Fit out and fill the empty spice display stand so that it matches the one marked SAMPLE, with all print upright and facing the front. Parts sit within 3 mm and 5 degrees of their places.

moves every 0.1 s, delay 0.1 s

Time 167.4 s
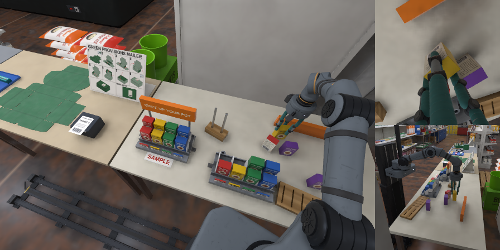C554 R626674369500600500599500488042e606583316

R495457497499501499500
R486467491499502499500
R475477485499502499500
R465483477499503498500e482474477
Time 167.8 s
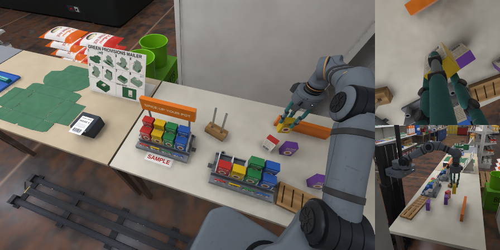C554 R620659365501600500599499486042e601573311

R458486472499504498500
R455488470499504498500
R454488471498504498500
R454488471498504498500
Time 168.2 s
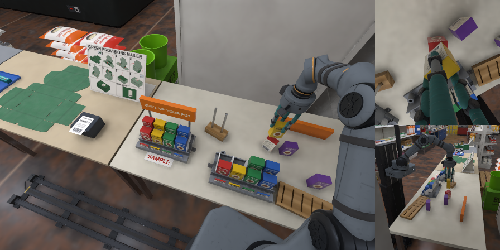C554 R601654354505600499598495480042e591561299

R454488471498504498500
R455488470498505498500
R454488471498505498500
R456489473499504498500
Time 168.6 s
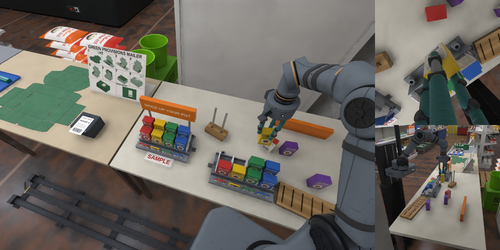C554 R582649342509600498596490473042e581553290

R459491474499503498500
R464494476499503499500
R467499479498503499500
R471505482498503499500
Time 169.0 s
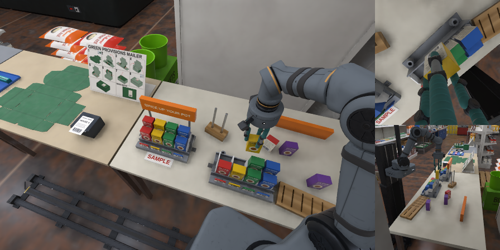C554 R566646332512599496594487469042e574549284

R476511485499502499500
R485519491
R493525495500501500500
R498523499
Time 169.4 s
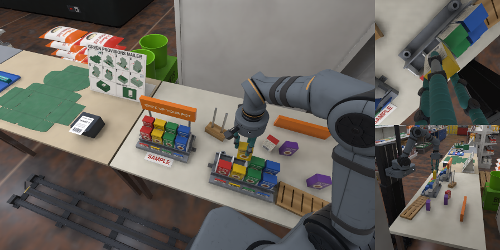C554 R559654327514599495593485467042e569551285

R500515500
R500506500
hold
hold
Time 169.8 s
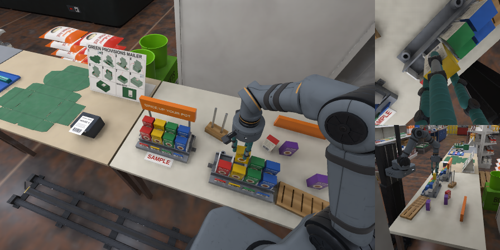C554 R559658327513599495593486467042e569552286

R501506499500499500500
R501512499
R500512499500499500500
R500509500
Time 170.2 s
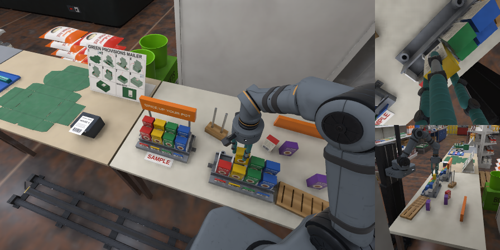C554 R559662327513599495594486468042e568553287

R499506500
R497504501500500501500
R498504501500500502500
R502507500501500504500
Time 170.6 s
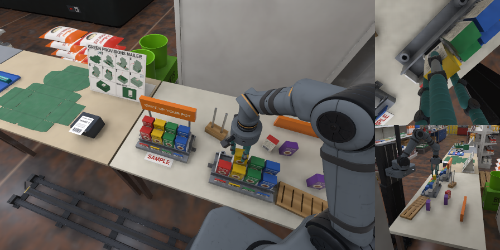C554 R558664327512599495594487468042e568554289

R506511498502500507500e514503493
R507513497503500509500
R506513498503500508500
R504512500502500505500
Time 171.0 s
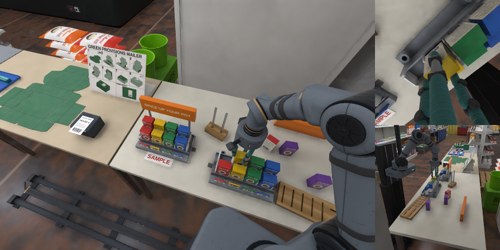C554 R560669326502600499595498468042e573556287

R502509501
R500506500
R500503499
hold
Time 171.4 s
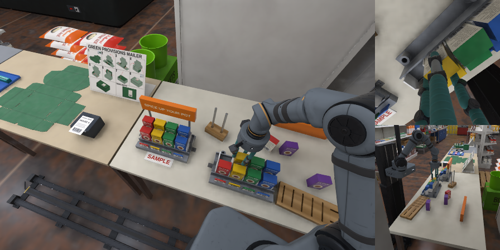C554 R561671327500600500595500468042e574556287

hold
R500500501500500500500
hold
hold
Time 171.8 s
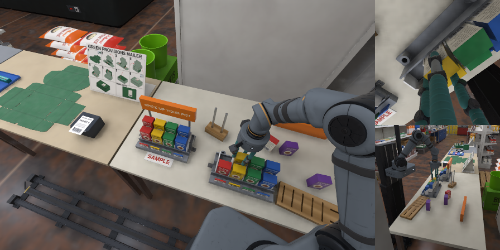C554 R561671327500600500595500468042e574556287

hold
R500500499500500500514
R500500499500500500512
R500500500
hold
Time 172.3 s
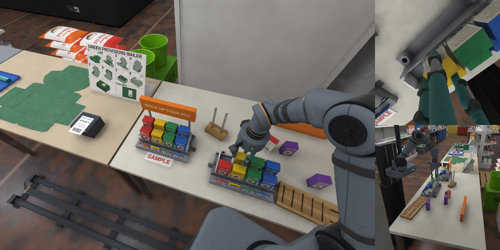C554 R561671326500600500595500468052e574556287

hold
hold
R500493499499500500508
R500486499
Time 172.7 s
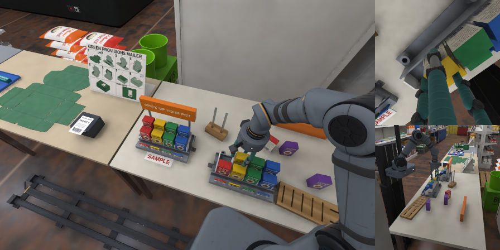C554 R561670326500600500595500468055e574556286

R501480500
R502479501500501500500
R505485503500505500500
R509493505500508500500
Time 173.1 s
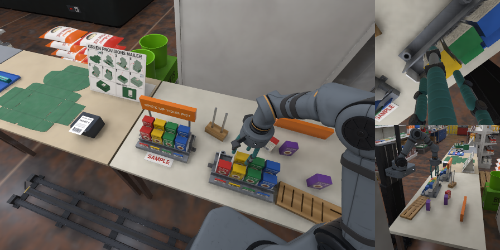C554 R562662327500600500594500465062e576552283

R517499510500515500500
R525500514500521500500
R531500517500526500500
R533500518500528500500
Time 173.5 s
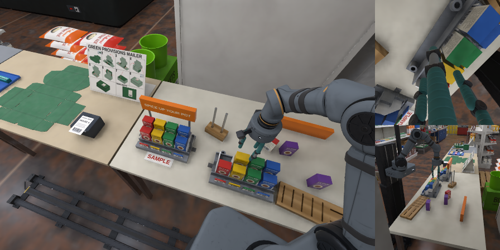C554 R572662332499600500580500439062e580554286

R530501517500526500500
R524501514500521499500
R519502511500517499500
R516504510501514499500
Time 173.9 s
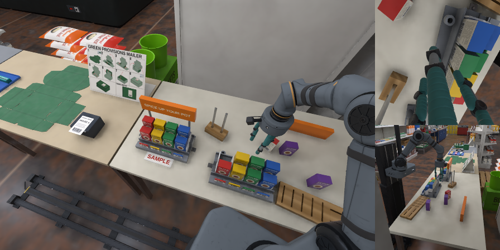C554 R583662338499600499555500417062e585556290

R521508512501517499500
R527512515501523500500
R534517519500529500500
R537520521500532500500
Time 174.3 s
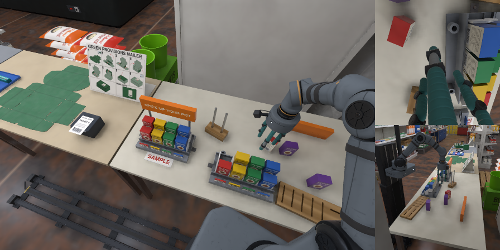C554 R594667344499600499525499403062e591561296

R536519521501531499500
R532517518501528499500
R527514515501523499500
R521511512501518499500
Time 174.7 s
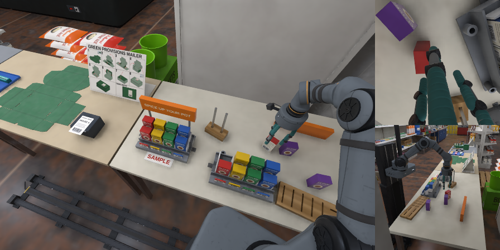C554 R608675352499600499483499401062e598570304

R514508509501512499500
R509505505501508499500
hold
hold
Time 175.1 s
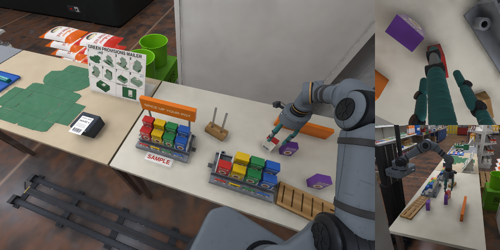C554 R613677354500600500470500405062e600573306

R500500500
hold
R499502501
R498509501e500507501
R497517501500501500500e500511504
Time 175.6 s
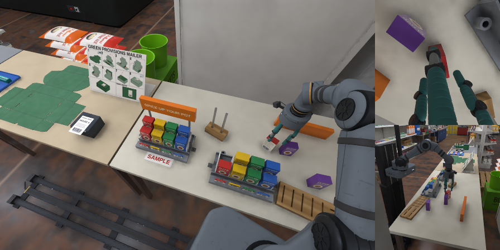C554 R613678354500600500470500405062e600574307

R498520501e501513505
R499517501500500500476
R500510500
R500504500
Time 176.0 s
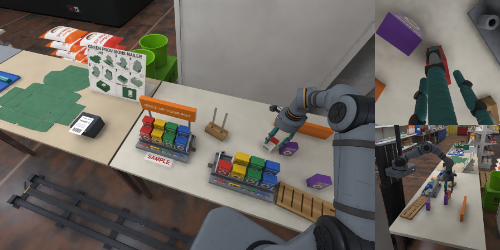C554 R612686355500600499469499405059e601578308

R500501500
hold
hold
hold
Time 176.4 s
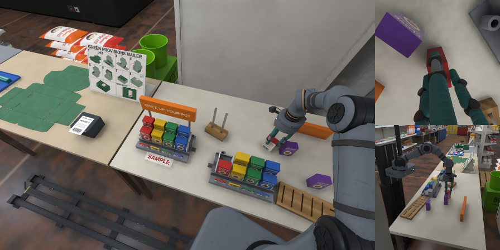C554 R612686355500600500469500405042e601579308

hold
R499492500500499500500
R497484499500495500500
R491479497500486500500
